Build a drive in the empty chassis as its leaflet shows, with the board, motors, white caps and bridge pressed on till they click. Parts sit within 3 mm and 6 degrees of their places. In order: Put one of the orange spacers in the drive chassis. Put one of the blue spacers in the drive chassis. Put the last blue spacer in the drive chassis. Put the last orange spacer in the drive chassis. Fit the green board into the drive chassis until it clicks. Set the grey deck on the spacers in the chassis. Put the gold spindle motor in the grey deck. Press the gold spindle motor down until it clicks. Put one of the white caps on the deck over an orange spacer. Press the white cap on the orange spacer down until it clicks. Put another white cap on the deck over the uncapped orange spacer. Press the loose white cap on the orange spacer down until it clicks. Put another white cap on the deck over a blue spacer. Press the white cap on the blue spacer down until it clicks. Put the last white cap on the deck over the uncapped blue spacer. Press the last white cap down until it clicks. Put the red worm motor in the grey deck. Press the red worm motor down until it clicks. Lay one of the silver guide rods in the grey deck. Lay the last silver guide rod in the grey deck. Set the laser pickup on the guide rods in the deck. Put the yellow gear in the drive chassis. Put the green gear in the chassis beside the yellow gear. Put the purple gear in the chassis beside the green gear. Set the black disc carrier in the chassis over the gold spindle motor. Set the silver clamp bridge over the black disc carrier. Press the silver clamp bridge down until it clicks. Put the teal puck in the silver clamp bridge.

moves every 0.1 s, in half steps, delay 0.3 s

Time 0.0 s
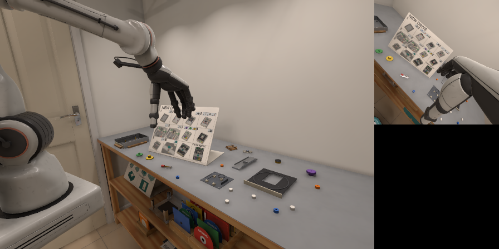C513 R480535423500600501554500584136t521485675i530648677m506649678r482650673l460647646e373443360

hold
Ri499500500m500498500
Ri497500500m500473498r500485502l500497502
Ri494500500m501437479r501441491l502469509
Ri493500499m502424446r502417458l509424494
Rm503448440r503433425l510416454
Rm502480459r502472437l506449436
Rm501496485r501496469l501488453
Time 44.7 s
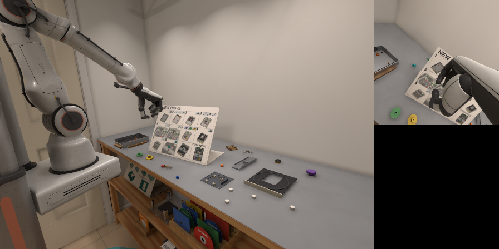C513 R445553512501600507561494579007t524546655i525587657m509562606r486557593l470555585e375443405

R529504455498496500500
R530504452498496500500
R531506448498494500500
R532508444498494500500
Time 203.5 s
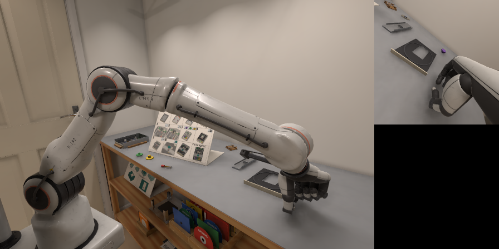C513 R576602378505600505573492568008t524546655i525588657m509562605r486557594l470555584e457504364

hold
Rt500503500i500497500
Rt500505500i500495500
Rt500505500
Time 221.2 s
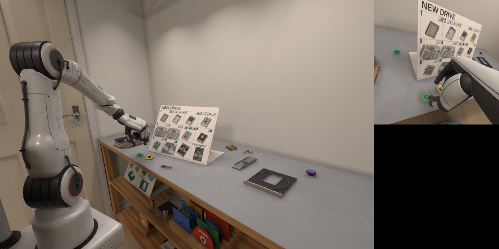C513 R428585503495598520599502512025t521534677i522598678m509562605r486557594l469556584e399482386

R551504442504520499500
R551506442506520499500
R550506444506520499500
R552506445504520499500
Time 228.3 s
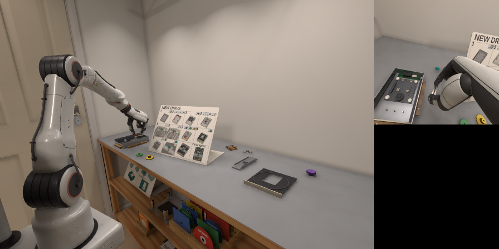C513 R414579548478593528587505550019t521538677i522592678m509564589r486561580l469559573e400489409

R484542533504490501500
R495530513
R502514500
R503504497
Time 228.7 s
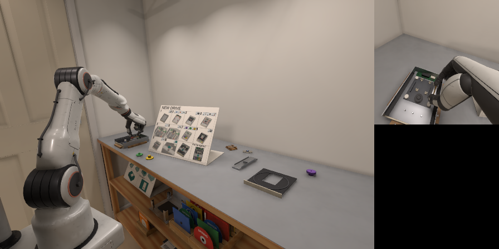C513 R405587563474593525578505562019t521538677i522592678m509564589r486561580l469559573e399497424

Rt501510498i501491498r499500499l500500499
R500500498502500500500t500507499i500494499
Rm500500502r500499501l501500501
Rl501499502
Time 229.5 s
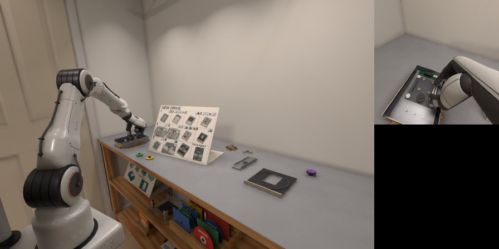C513 R404592565473593526577505564018t521539677i521593678m509563591r486560581l469559573e399498426

R500508498
R499508496
R501506496
hold
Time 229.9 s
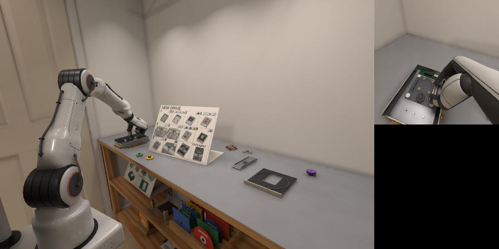C513 R404594565468591526576507565018t521539677i521593678m509563592r486560582l469558574e400498426

R500498498t501507498i501492498
Rm500500499r500501499
hold
Rl500501499
hold
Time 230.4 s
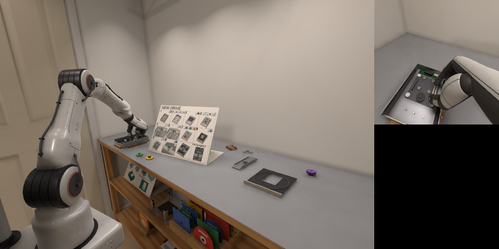C513 R404594565468591527576507565018t521539677i521593678m509563592r486560582l469558574e400499426

hold
R500496498500500502500t500506499i501493499l501500501
R502496499499502506500m500500501r500500501l501499501
R502498499496502507500
R502502499i501494498
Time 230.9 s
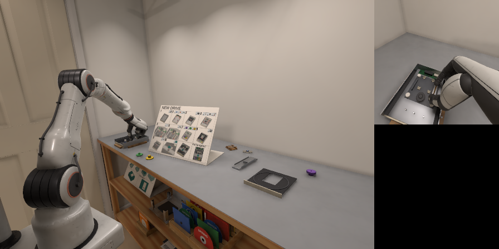C513 R404594565468591526576507565018t521538677i521592678m509563591r486561581l469559573e400499426

R500502498
R500498498t501509498i501492498
Rm500500499r499500499l501501499
Ri501491498m500500498r499501498l500501499
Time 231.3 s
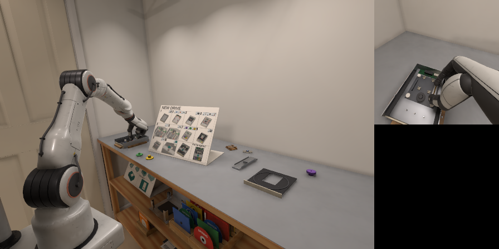C513 R404594565466590525576511564018t521538677i522592678m509563592r486560582l469558574e401499427

Rm500501498
Rl500500499
hold
Rt501507498i501494498r500500499
R499496498500500502500t501507499m500499501r500499500l501500501
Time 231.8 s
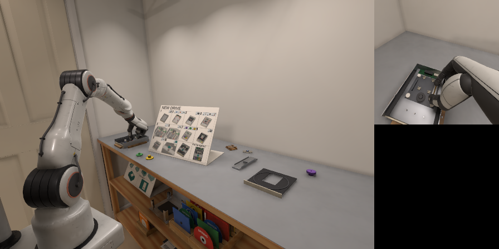C513 R404594565466590525576511564019t521538677i522592678m509564590r485561580l468559573e401499427

R499496498497500503500m500499502r500499501
Rr500500502l501499502
R501500496
Rm500500501r500500501
Rt501508498i501491498r500500499l501500500
Rt501509498i501490498m500501499l501501499
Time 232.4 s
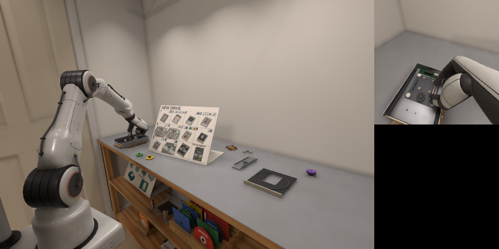C513 R404594565464590524576513564018t521539677i522593678m509563591r485560581l469559574e401500427

Rt501511497i501488497m500501498r500501498
Rt501512497i501487497r500501498l500501499
R500504498t501513497i501486497m500500499
R499510496l500500499
R499514496m500500499
R499520494
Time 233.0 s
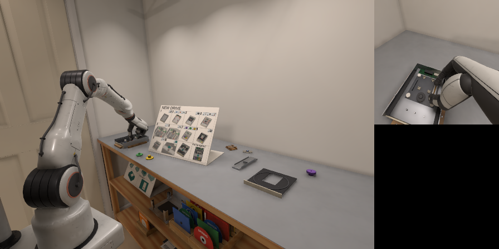C513 R404594565464590524576513564018t521539677i522593678m509564590r486561581l469559573e401500427

hold
R499520494
hold
hold
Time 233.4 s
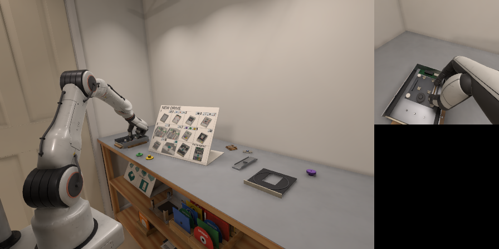C513 R404594565465590525576512564019t521538677i522591678m510564589r486561580l468559572e401499427

R497522493
R497526493
R497530493
R497532493
hold
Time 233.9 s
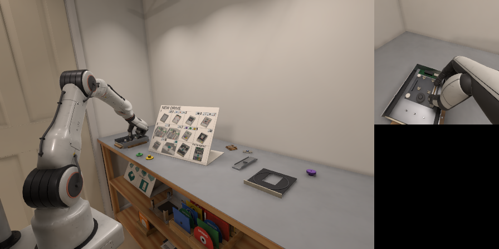C513 R404595565465590526576511564019t521537677i522591678m510564589r486561580l468559572e401499427

hold
R496534493
R496538493
R496540491
R496542491
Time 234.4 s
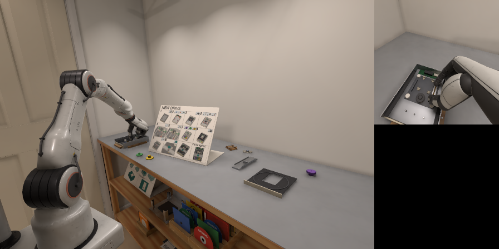C513 R404595565465590526576511564019t521536677i522590678m510564589r486561580l468559572e401499427

hold
hold
R496546491
R496548491
R494552490
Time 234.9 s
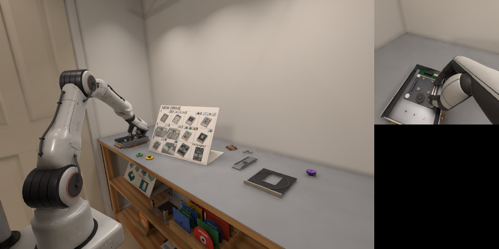C513 R405595565465590527576510565020t521535677i523589677m510564589r486561580l468559572e401499427

R494554490
hold
hold
R494556490
R492558490
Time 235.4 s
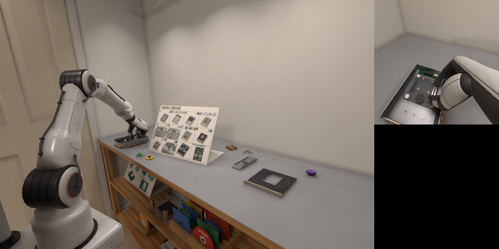C513 R405595566465590528576509565020t522534678i523588677m510564589r486561580l468559572e401499427

hold
R493558488
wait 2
R492550490
R492542490
R492534492
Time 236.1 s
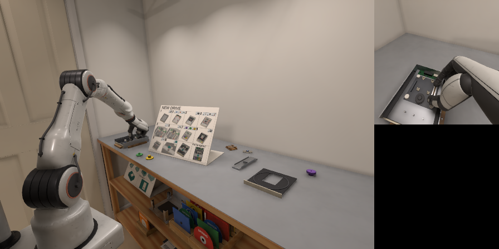C513 R405595566466590528576509565021t522534678i523588677m510564589r486561580l468559572e401499427

R494528492
R494520492491500504500
R494512492
R495506495
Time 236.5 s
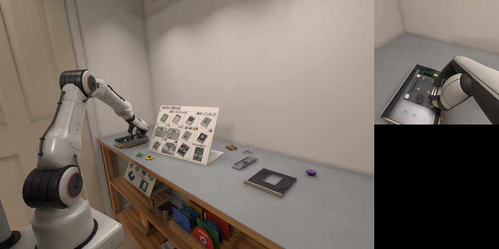C513 R405595566466590527576510564020t521535678i523588677m510564589r486561580l468559572e401499427

R497500495
R499500496
R499500496
hold
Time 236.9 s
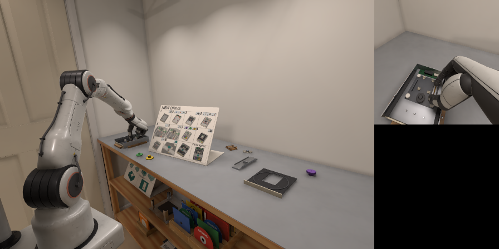C513 R404594565465590525576512564019t521538677i522591678m510564589r486561580l468559572e401500427

hold
R500498498500500500500
hold
hold
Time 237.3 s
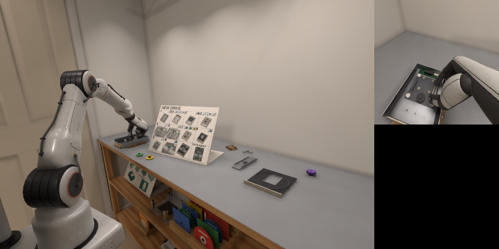C513 R404594565465590524576513564018t521538677i522592679m510564589r486561580l468559572e401500427

hold
Rt501513497i502488497m500500501
Rt501508498i501493498m500500503r500498503l501499502
Rt500502499i500501499m499498510r500498505l501497508
Rt500499500i499504500m499498514r500498508
Rt500498500i499504500
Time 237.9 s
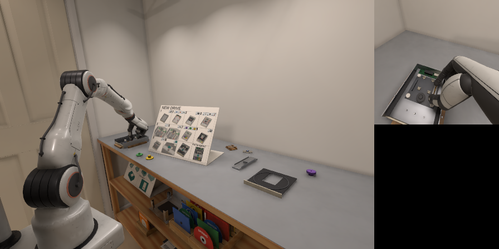C513 R404594565465590524576512564018t521538677i522592678m510564589r486561580l468559572e401500427

Ri499504500m500500507l501500502
Ri500503500r500500503l501500502
Ri500501500r500500503l501500502
Rr500500503l500500503
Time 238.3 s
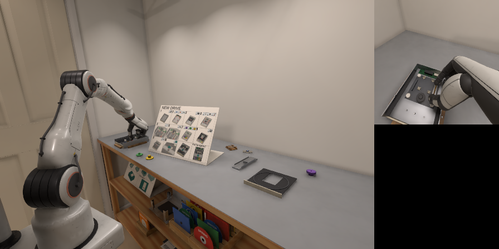C513 R404594565465590524576513564019t521538677i521595678m509561602r486558588l469556580e401500427

Ri499500500m500501500r500500503
Rr500499502
Rl501499501
Rr500499501
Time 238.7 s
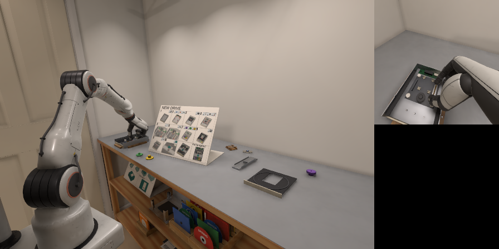C513 R404594565465590524576513564021t521537677i522597678m509561605r486558592l469556583e401500427

Ri500499500
hold
R501496496
R501496494500500502500
hold
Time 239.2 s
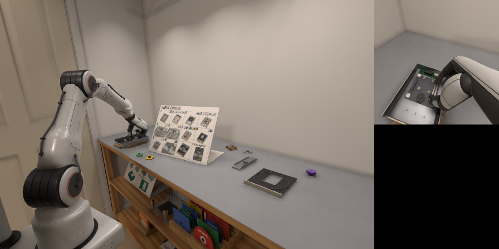C513 R404594565465590524576513564022t521537677i521597678m509562605r486557594l470555585e401500427

hold
hold
R499490498
R499478496
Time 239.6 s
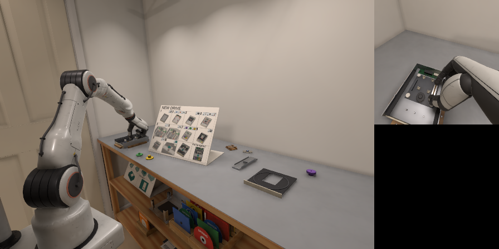C513 R404594565464590524576513564021t521537677i521596678m509562605r486557594l470555585e401499427

R501462496
R500452498
R500458498
R499470498
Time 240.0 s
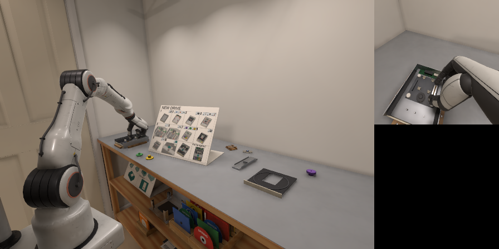C513 R404592565464590524576513564021t521537677i521596678m509562605r486557594l470555585e401499426

R500484498
hold
hold
hold
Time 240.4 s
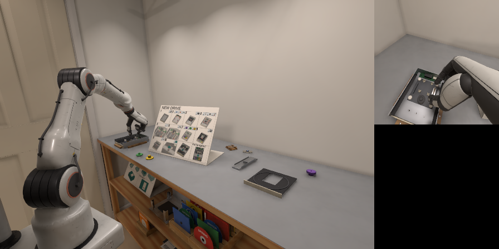C513 R404585564464590524576513564021t521537677i521596678m509562605r486557594l470555585e401498424

Rt501500500i500501500
Rt521509500i500516501m499499506r500500502
Rt555533489i499551496m498512542r499500524l500499505
Rt569560468i509584476m495572572r494538568l495511541
Rt547578446i511577465m498636542r487611564l482559562
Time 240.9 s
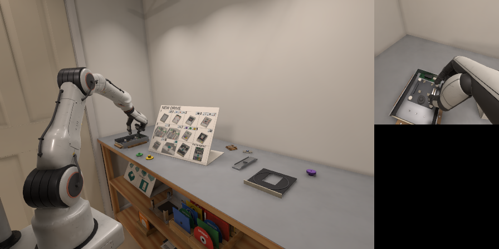C513 R404584565464590524576513564022t522537677i521598678m509562605r486557594l470555585e401497424

Rt500579439i512545471m500629496r491637517l467606533
Rt482550460i509517486r496601474l479598495
Rt488520483i506508492r502528484l493543485
Rt496500502i504499501m500497502r501501498l500511491
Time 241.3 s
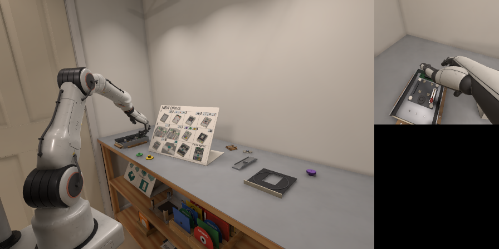C513 R404584565464590524576513564047t600611633i531689651m505670676r476636673l454590645e401498424

Rt496489514i503486513m500430527r502459522l501491506
Rt486479523i503466526m501364496r506391510l511440516
Rt473473522i502463524m501370437r509366452l524395484
Rt471478513i501475514m500430418r508412416l524410441
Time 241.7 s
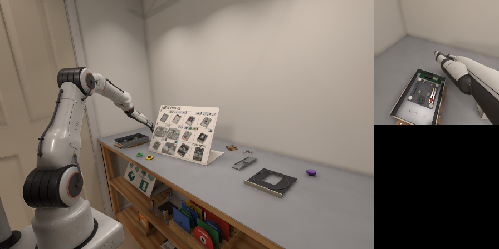C513 R404584565464590524576513564037t584645607i538699642m507708655r476693650l441662632e401497424

Rt481490503m500485451r503474435l520462434
Rt492495501i500496502l505495469
Rt498497500m500501492
R499498496498500500500r500500497l500500497
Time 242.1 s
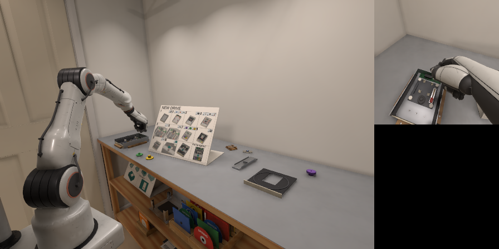C513 R404584565464590523576514564000t551615634i541658671m508556603r486551598l469553598e401498424

R494496490497500497500l500500497
R485494484493500494500r500500497
R470494468484498488500m500500499r500501498l500501498
R457498457477498482500
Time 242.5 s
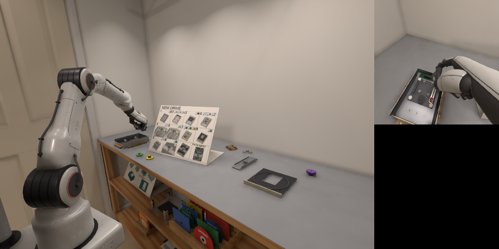C513 R404584564464591523576514564000t547611634i541656672m508557592r486552586l469552580e401498425

R441506445471498477500r500501499
R435514437465496473500r500501499
R443524445469496476500
R458528459477496484500
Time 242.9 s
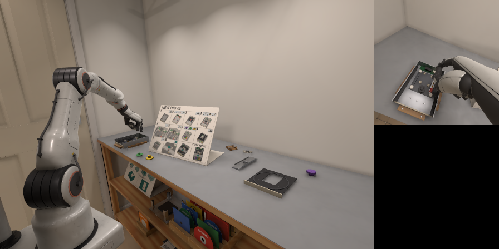C513 R397584556474596511577514563000t547611634i541656672m508557591r486552584l469553578e398497424

R479524477486498490500
R493516488
R497512495
R501510496
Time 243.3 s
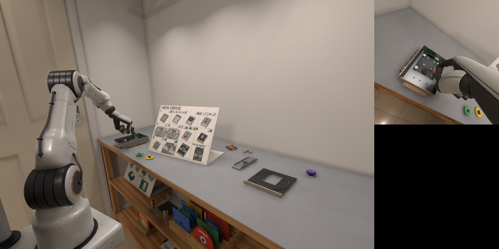C513 R387589545488599492577514562000t547611634i541656672m508557591r486553583l469553578e390499426

R501510496
R501508496
R501510496
R501510496
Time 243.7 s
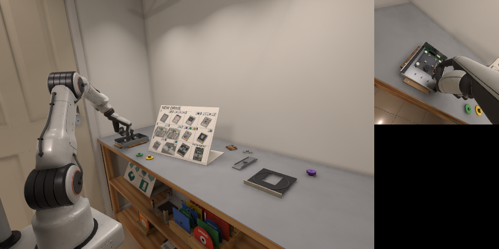C513 R387592545489599490577514562000t547611634i541656672m508557591r486553583l469553578e389500427

R499514496498500501500
R499516494
R499520494
R501522494i500500501
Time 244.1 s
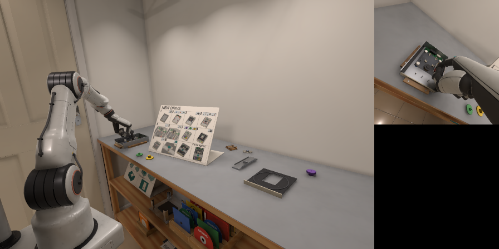C513 R387593544490599491577513562000t547611634i541656672m508557591r486553583l469553578e389500427

R501522494i500499501
R501520494493500504500
R501520494
hold
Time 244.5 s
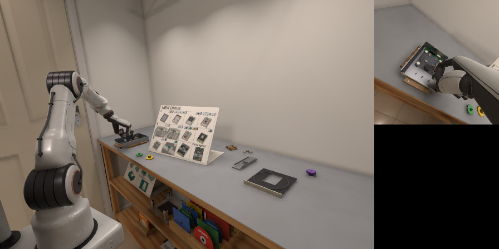C513 R387594545491599493578511562000t547611634i541657672m508557591r486553583l469553578e389500427

hold
R502524492
R502528492
R502532492i501498501
R502536492
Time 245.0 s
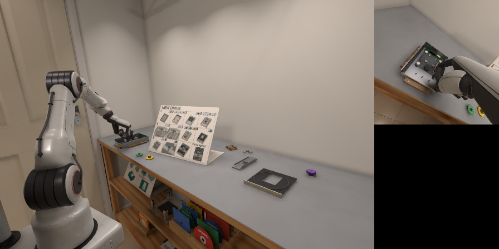C513 R387594544492600494578510562000t547611634i540657672m508557591r486553583l469553578e389499426

R502534492
Ri501492503
Ri501491504
Ri501489504
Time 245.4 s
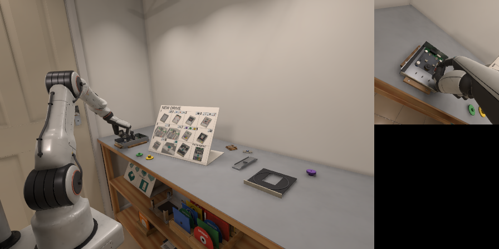C513 R387596545493600495578509562000t547611634i541662670m508557591r486553583l469553578e389499426

R502526492i500488505
R502530492i500487505
R500534490i500486505
R501538488i500486505
R501540488i500485505
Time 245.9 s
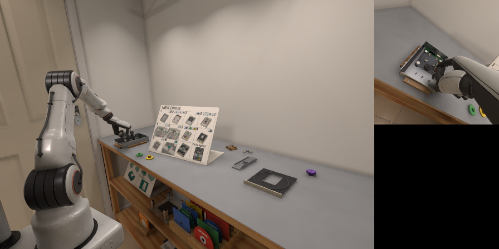C513 R387596545493600496578507562000t547611634i541662670m508557591r486553583l469553578e389499426

R501544488i500483506
R501546488i499482506
Ri499481506
R501544488i499480507
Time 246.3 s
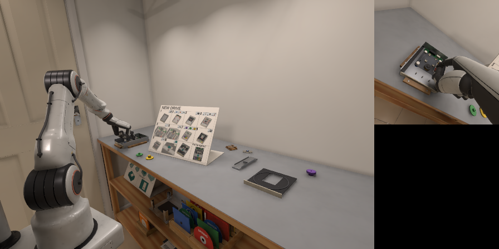C513 R387597545494600498578505562000t547611634i541661670m508557591r486553583l469553578e388499425

Ri499480507
Ri499479507
R501544488i499478507
R501548488i499477507
R501552486i499476507
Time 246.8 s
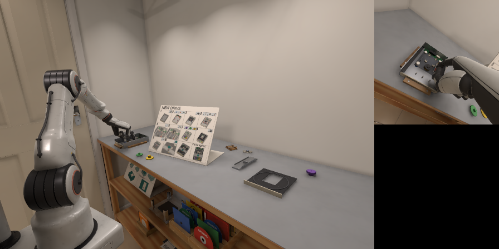C513 R387597545495600500578504562000t547611634i541661671m508557591r486553583l469553578e388499425

R500558484i500475507
R500560484
R499560485i499473508
hold
Ri500471508
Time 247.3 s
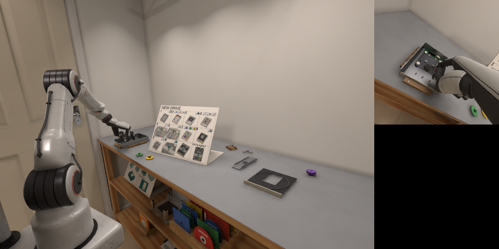C513 R387598545496600501578502563000t547611634i541661670m508557591r486553583l469553578e388498425

Ri501470509
R501558486i501469509
R501562486i501468509
R501566486i501467509
R501570486i501466509
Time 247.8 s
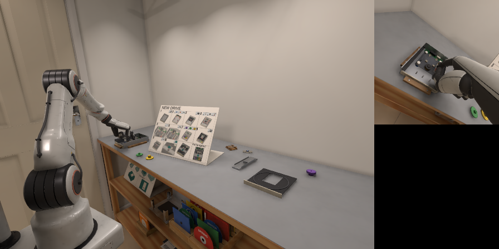C513 R387598545498600502577501564000t547611634i540661670m508557591r486553583l469553578e388498424

R501574486i501464509
Ri502462510
Ri503461510
Ri503460511
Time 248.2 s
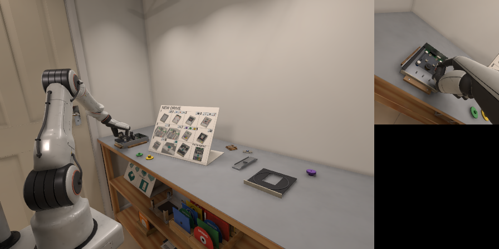C513 R387598544499600502576500565000t547611634i540663670m508557591r486553583l469553578e388498424

Ri503454512
hold
R513558499i503451513
R512548501i504451513
